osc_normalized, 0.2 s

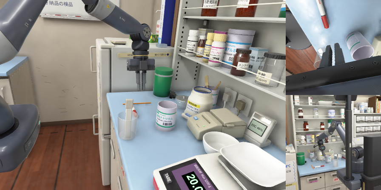R 566 175 149, 2 -21 -98, 100 2 2, 9. Camera 355 -556 425, 27 89 -38, 96 -26 6

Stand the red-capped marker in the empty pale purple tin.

[-0.038, 0.023, -0.166, 0.172, -0.001, -0.028, 0.10]
